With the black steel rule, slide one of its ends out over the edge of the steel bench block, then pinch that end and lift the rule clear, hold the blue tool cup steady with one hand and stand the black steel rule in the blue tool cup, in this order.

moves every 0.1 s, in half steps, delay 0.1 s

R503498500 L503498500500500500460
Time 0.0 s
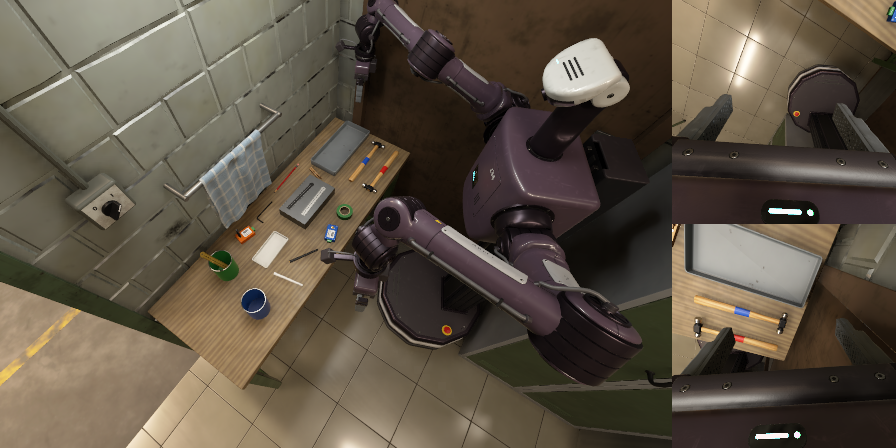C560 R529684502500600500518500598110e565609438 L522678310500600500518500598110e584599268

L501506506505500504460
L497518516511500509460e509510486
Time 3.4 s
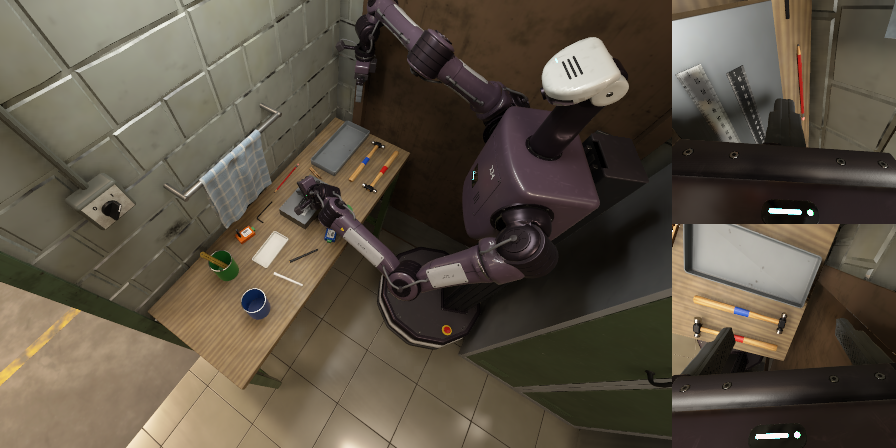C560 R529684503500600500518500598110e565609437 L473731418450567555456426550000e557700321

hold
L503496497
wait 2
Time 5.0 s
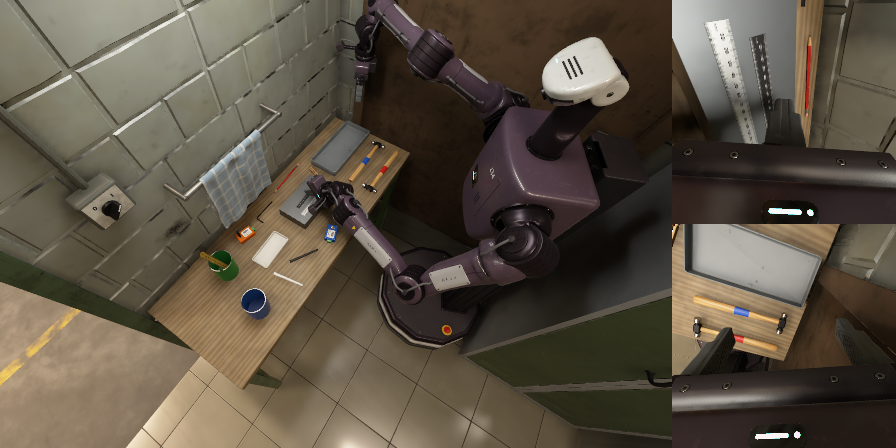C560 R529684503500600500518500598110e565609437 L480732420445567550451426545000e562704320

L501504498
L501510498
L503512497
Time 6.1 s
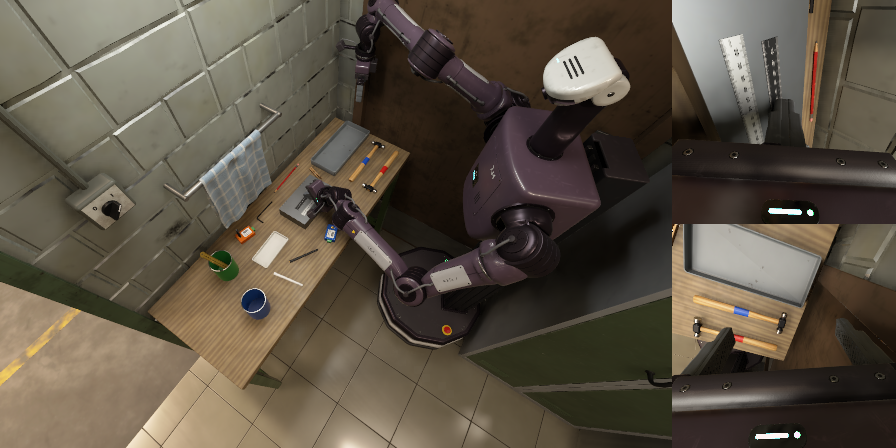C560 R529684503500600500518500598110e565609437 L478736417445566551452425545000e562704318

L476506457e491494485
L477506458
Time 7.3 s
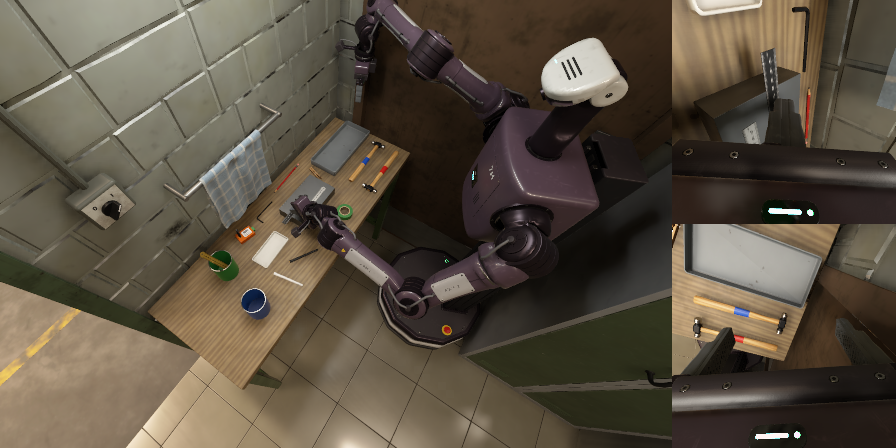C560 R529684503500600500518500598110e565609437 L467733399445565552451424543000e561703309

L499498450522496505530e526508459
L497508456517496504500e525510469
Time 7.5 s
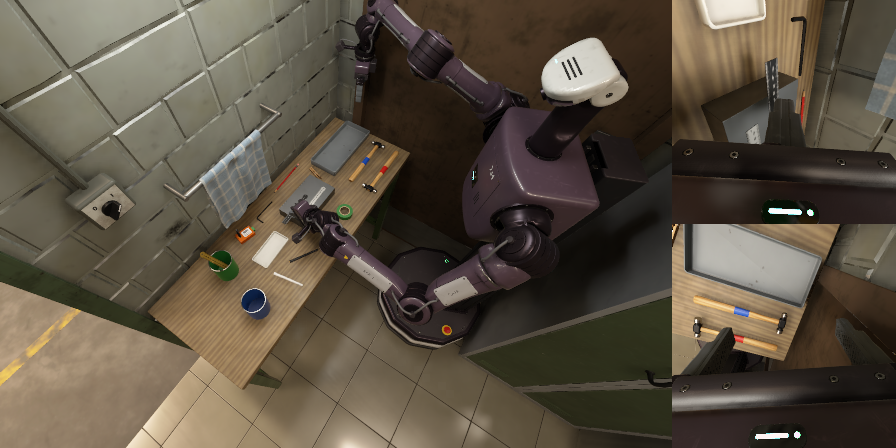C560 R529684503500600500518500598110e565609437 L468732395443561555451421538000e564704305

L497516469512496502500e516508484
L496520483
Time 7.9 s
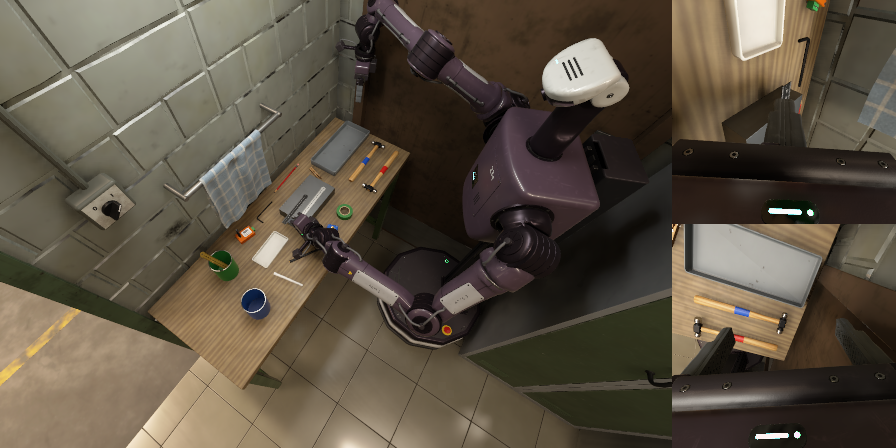C560 R529684502500600500518500598110e565609437 L466735387441555559452417529006e568706300

hold
L501498498
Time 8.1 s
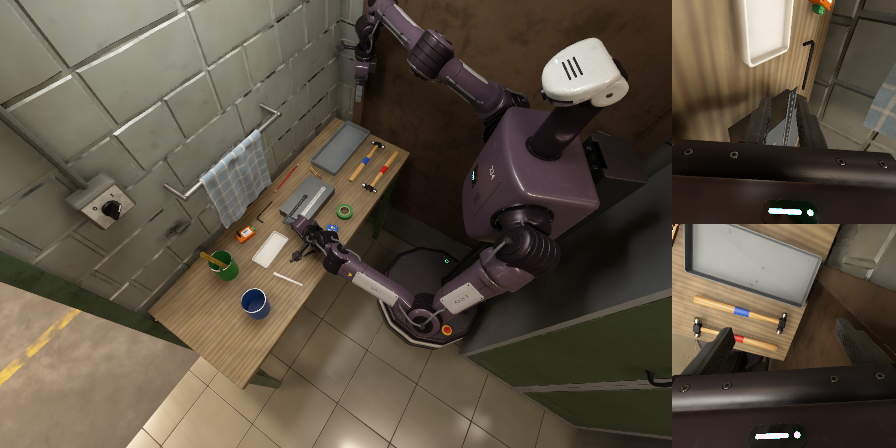C560 R529684503500600500518500598110e565609437 L466737387441555559452417529030e569706300

hold
hold
hold
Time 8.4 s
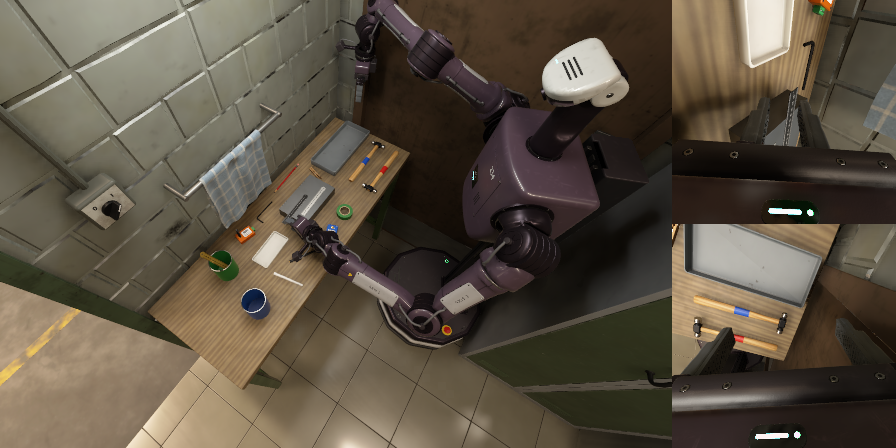C560 R529684502500600500518500598110e565609437 L466737387441555559452417529030e569706300

L503498500
hold
L503498503
hold
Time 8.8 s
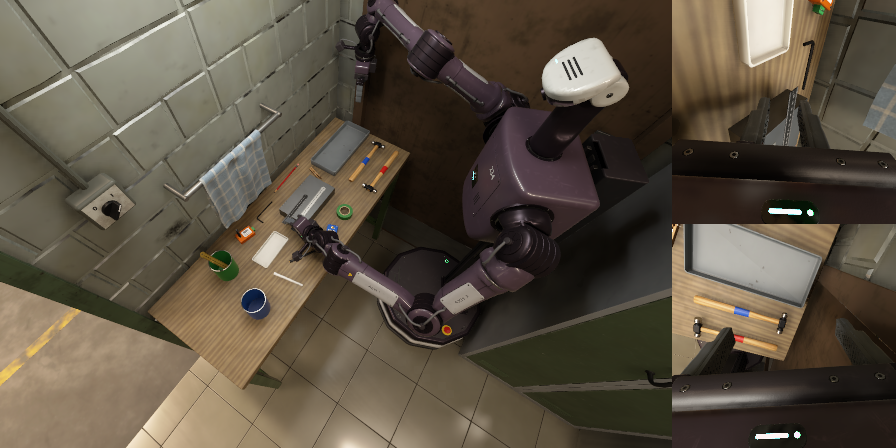C560 R529684502500600500518500598110e565609437 L466737387441555559452417529030e569706300

hold
hold
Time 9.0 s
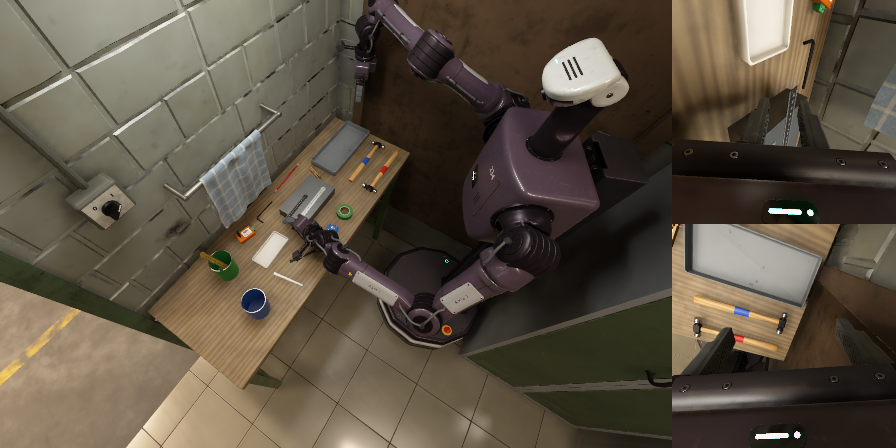C560 R529684503500600500518500598110e565609437 L466737388441555559452417529030e569706300

L496500505
L490500510
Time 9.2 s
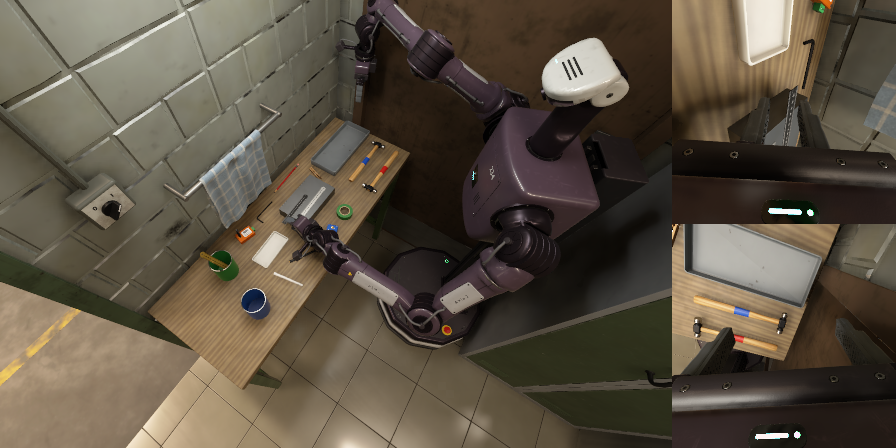C560 R529684502500600500518500598110e565609437 L466737388441555559452417529030e569706300

L483500517
L481502520
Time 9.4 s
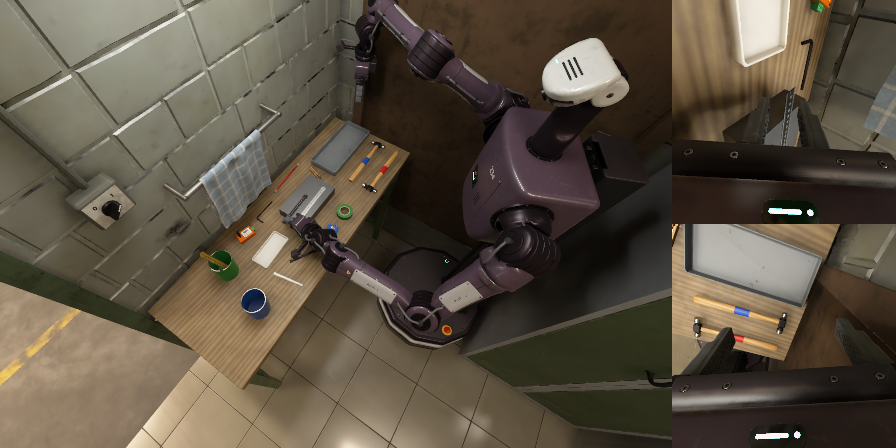C560 R529684502500600500518500598110e565609437 L464738389441555559452417529030e568706301

L482502519
L487502513
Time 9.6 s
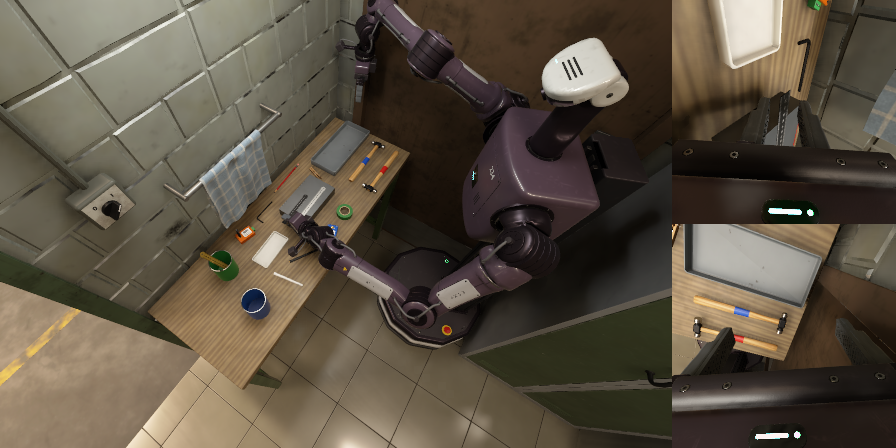C560 R529684503500600500518500598110e565609437 L462738392441555559452417529030e566705304

hold
hold
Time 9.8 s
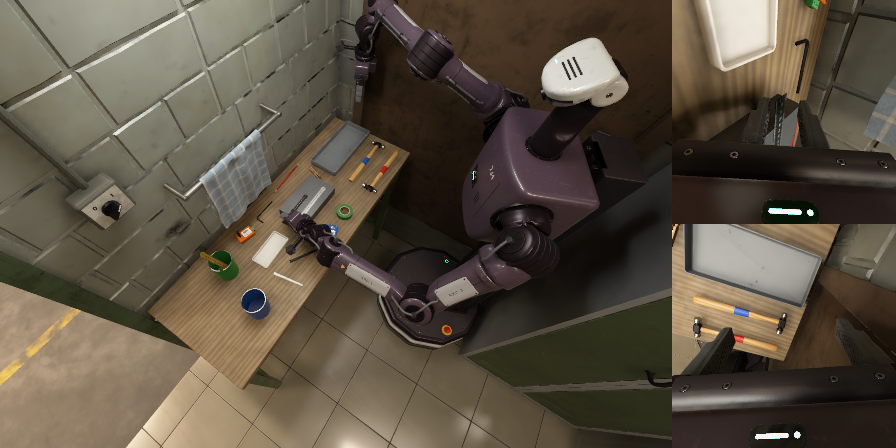C560 R529684503500600500518500598110e565609437 L461738393441555559452417529030e564705306

L503498497500500500470
L501498498
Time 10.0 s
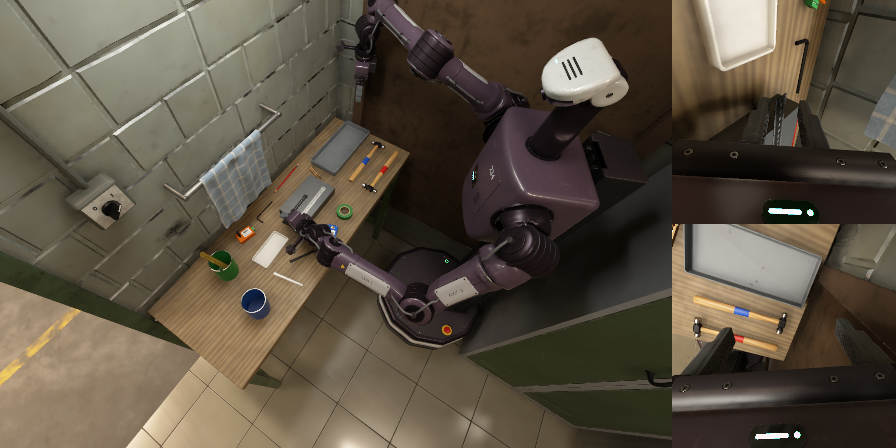C560 R529684503500600500518500598110e565609437 L461738393441555559452417529030e564705306

hold
hold
hold
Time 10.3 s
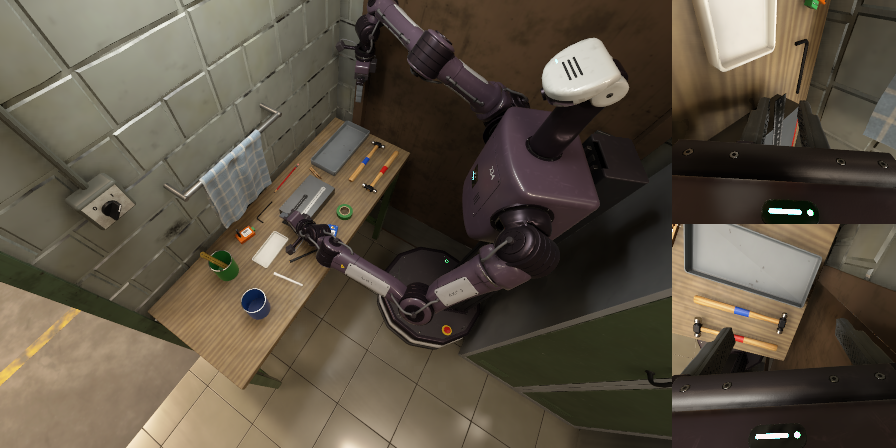C560 R529684502500600500518500598110e565609437 L460738393441555559452417529030e564704307

hold
hold
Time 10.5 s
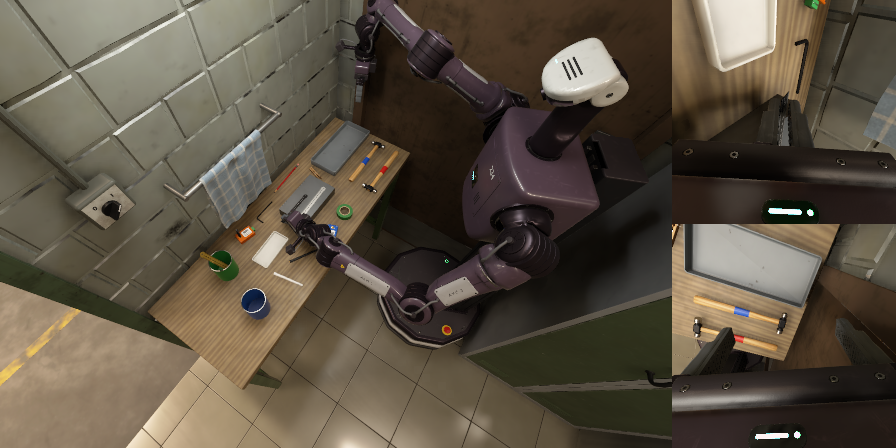C560 R529684503500600500518500598110e565609437 L460738393441555559452417529009e564704307

hold
hold
hold
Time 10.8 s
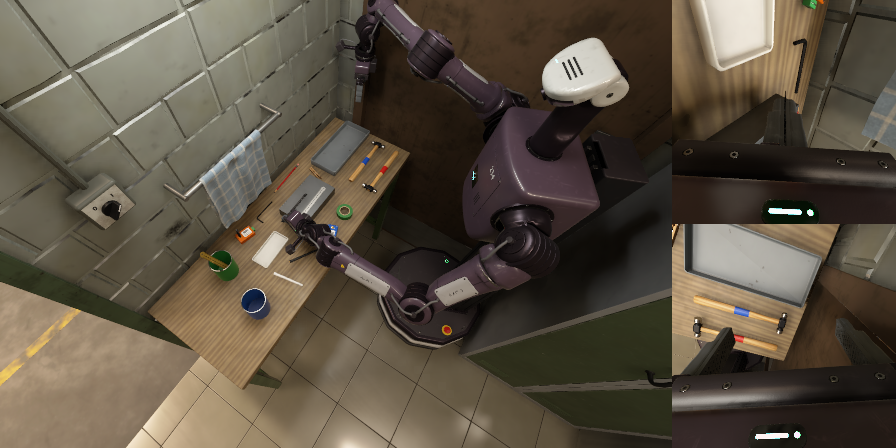C560 R529684503500600500518500598110e565609437 L460738393441554559452417528000e564704307

R505500491499504502500 L504490498
R508504484497510503500e506488492 L504472498
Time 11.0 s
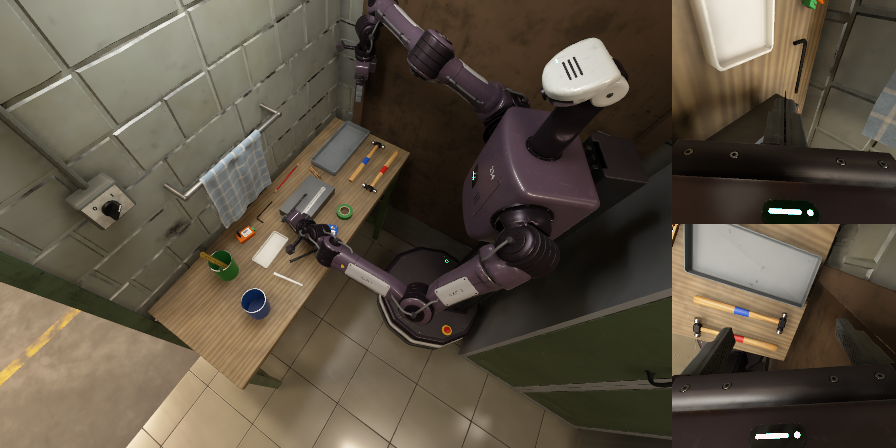C560 R529684502500600500518500598110e565609437 L460738393441555559452417529000e564704307

R514506473495518506500e511478483 L503442497
R521508462494524508500e515474476 L507420495
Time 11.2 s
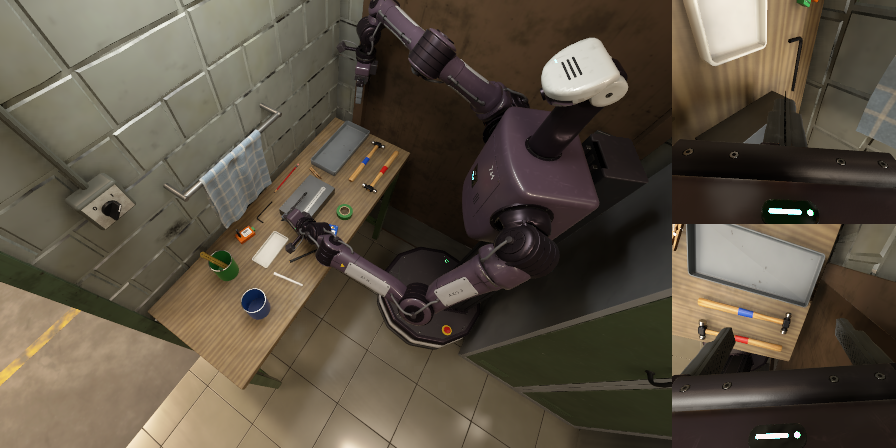C560 R530685500499600498523502597110e566608436 L461734393441555559452417529000e564704306

R521512455492528509500e517472473 L513408490
R521514453492530509500e520472475 L519404487
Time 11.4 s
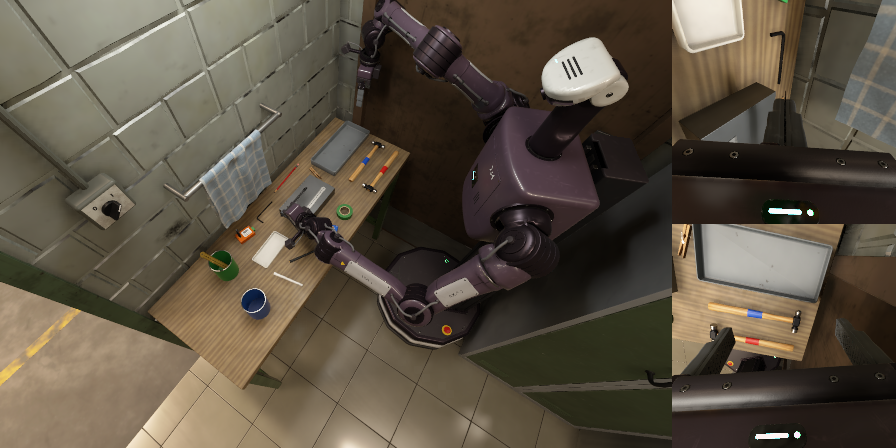C560 R532687496495600496533505594110e567605433 L461725393441555559452417529000e563703305

R521514455491530508500e521474478 L523404485e482482490
R520514460492528506500e515482479 L523410485e482480493
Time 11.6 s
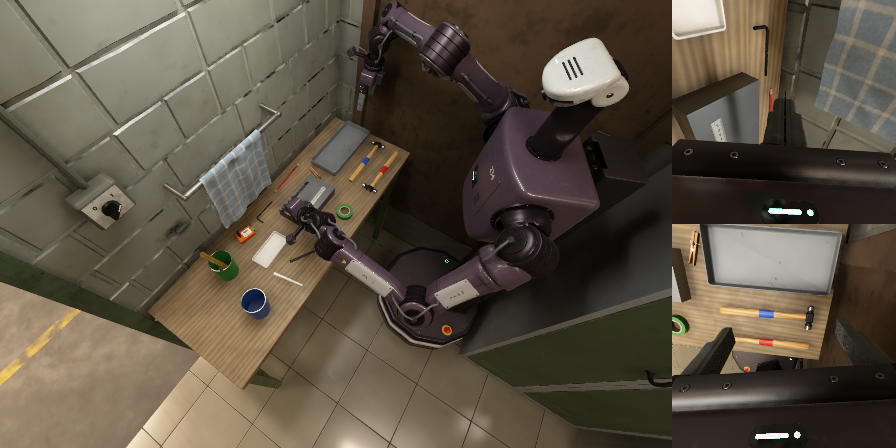C560 R534688491491599494543510590110e570601429 L464714391441555559452417529000e562702304

R514510470495520506500 L517428488
R510506482496512505500 L514454493
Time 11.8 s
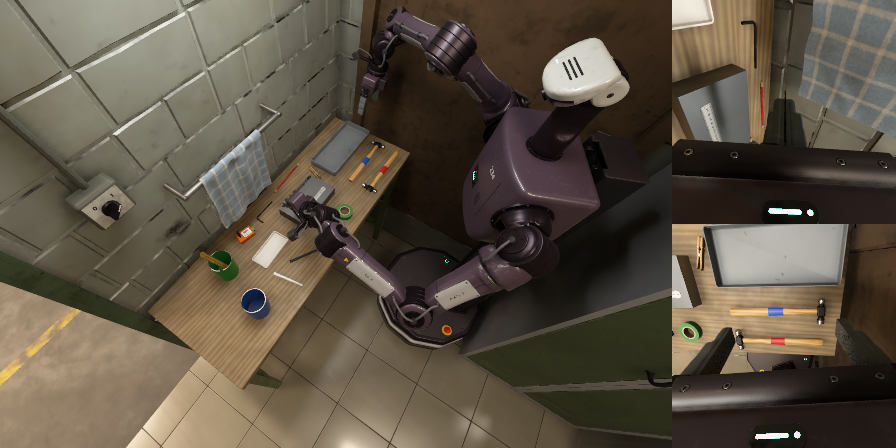C560 R536690487488599492551513585110e572599427 L466705389440555559452417529000e560700302

R505502491 L507476498
hold
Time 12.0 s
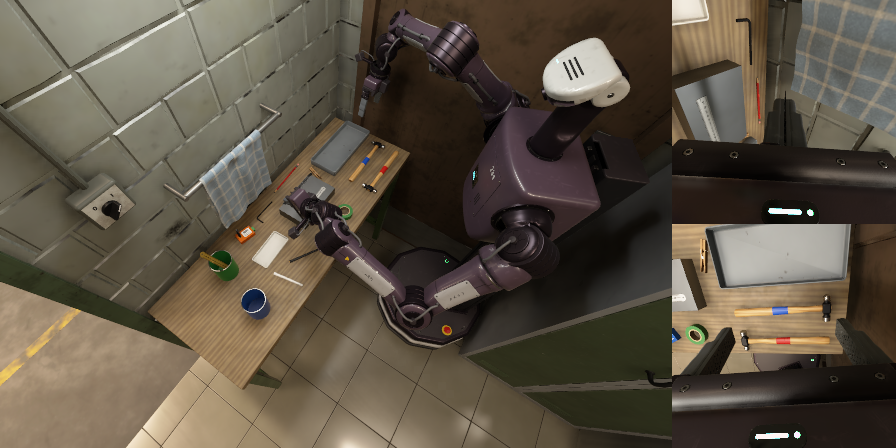C560 R537690486486599492554515583110e572598425 L467702389441555559452417529000e559699303

R501498498500500500500
hold
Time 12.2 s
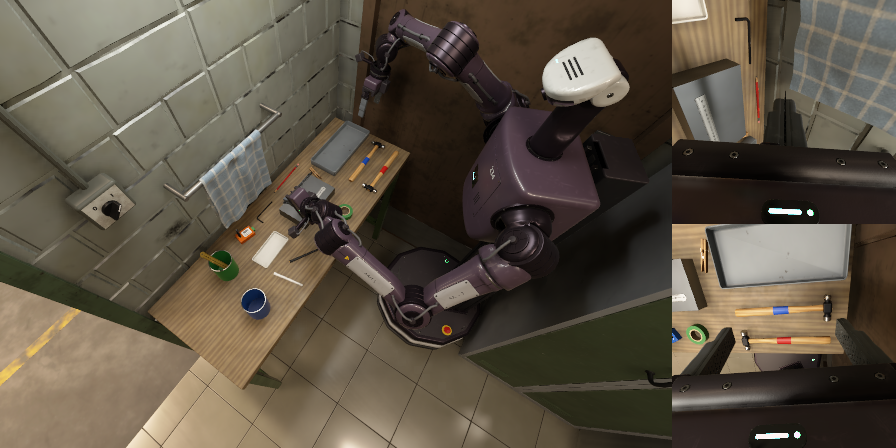C560 R537691485486599491554515583110e572598425 L467701389441555559452417529000e559699303

hold
R503498500e511486512
Re523472519
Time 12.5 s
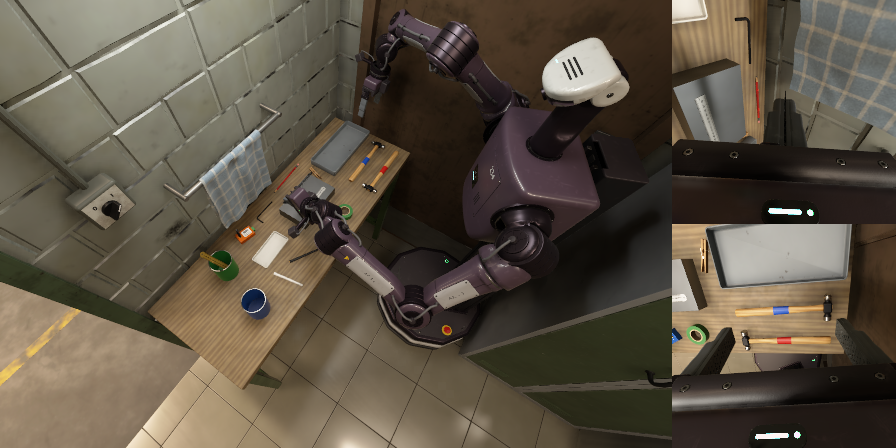C560 R537690485486599491554515583110e572598425 L467701389441555559452417529000e559699303

Re528470523
hold
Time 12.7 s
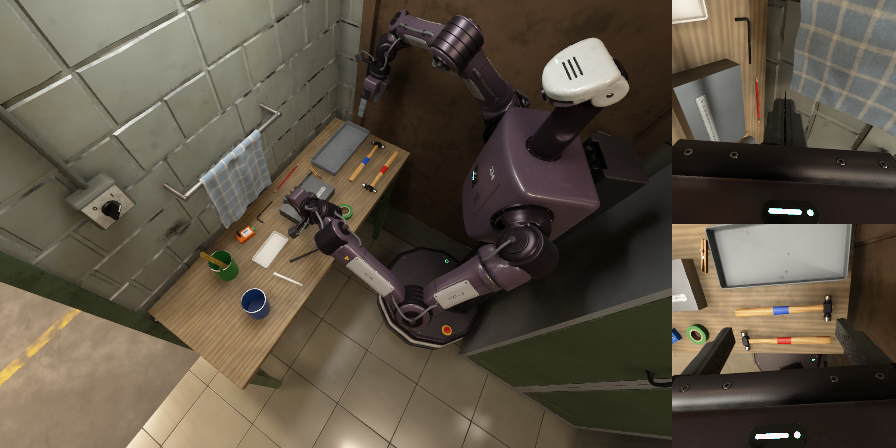C560 R537690485486599491554515583110e575595426 L467701389441555559452417529000e559699303

Re506494508 L501498498
hold
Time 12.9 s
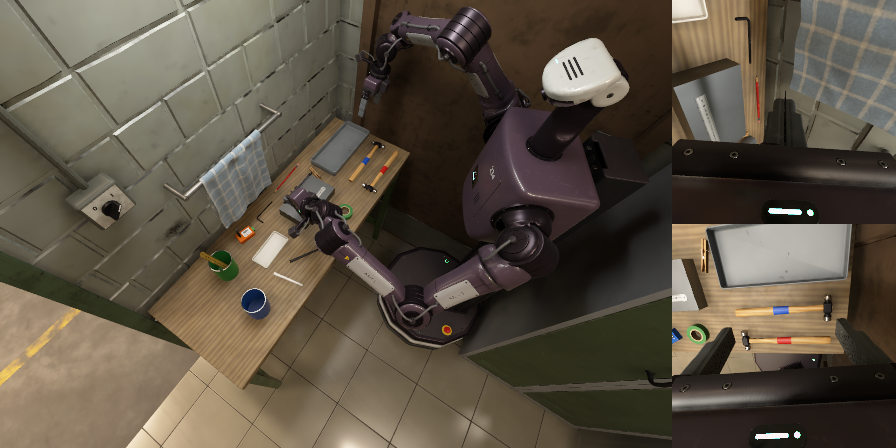C560 R537690486486599491554515583110e577593428 L467701389441555559452417529000e559699303

hold
hold
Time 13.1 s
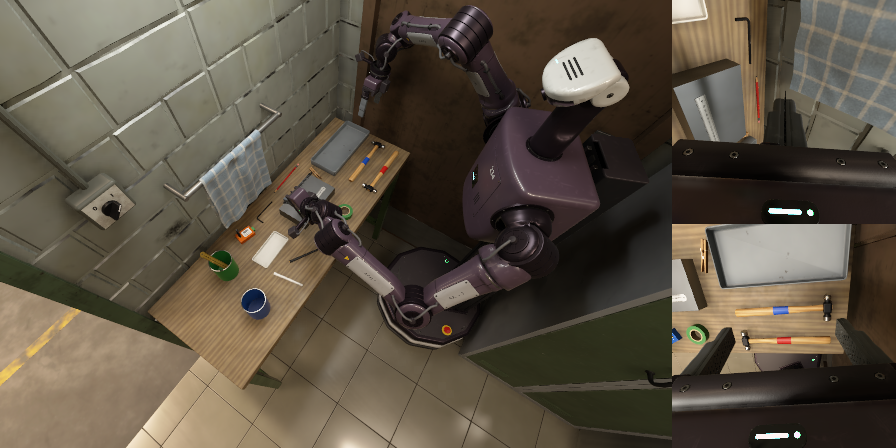C560 R537690485486599491554515583110e578592428 L467701389441555559452417529000e559699303

hold
B502504502
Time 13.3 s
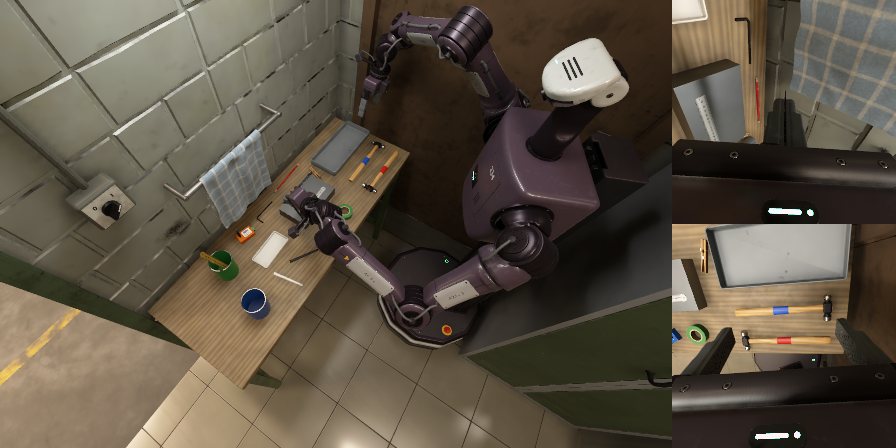C560 R537690485486599491554515583110e578592428 L467701389441555559452417529000e559699303

B507512504
B512521507
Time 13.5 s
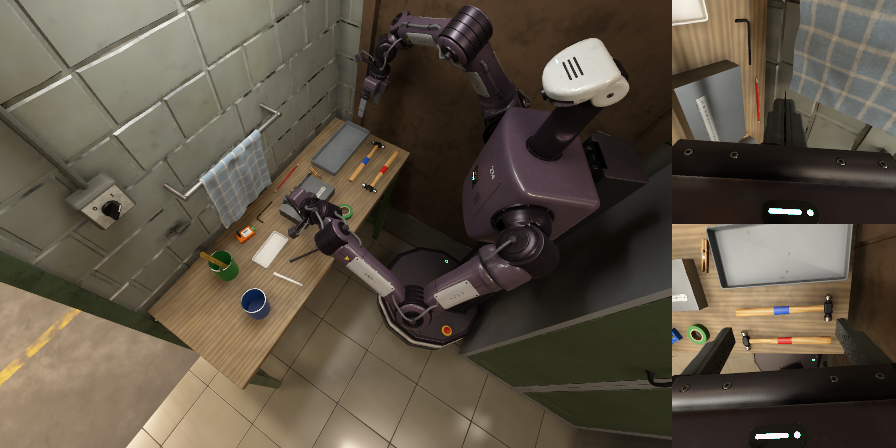C560 R536690485486599491554515583110e577592427 L467701388441555559452417529000e558699302

B516529511
B519537514
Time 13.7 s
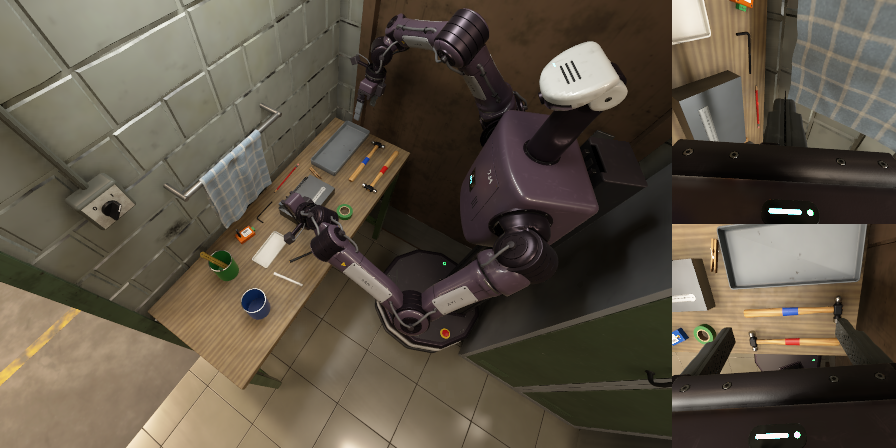C560 R531691479486599491553515583110e574592423 L462701381440555558452417528000e556699298

B523543516
B526548518
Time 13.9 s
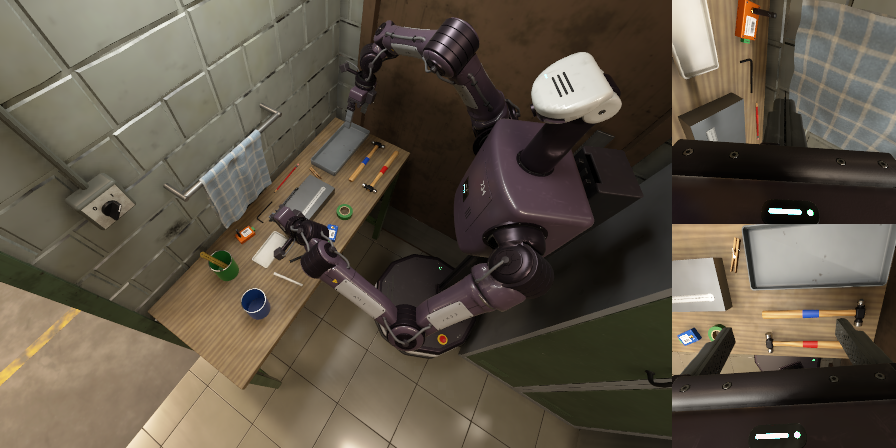C560 R522691468486599491551515585110e567592415 L455701369439555557451417527000e552699289

B528553520
B530557521
